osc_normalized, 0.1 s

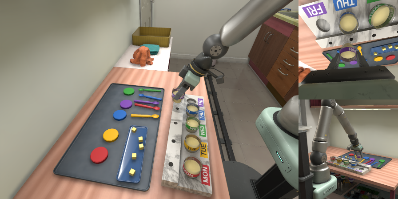R 493 -71 118, 41 -8 -91, 19 98 0, 52. Base. Camera 549 442 491, 10 -77 -63, -99 -13 1

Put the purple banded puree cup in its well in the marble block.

[-0.110, -0.090, -0.011, 0.004, 0.005, -0.030, 0.12, 0.000, 0.000, 0.000]
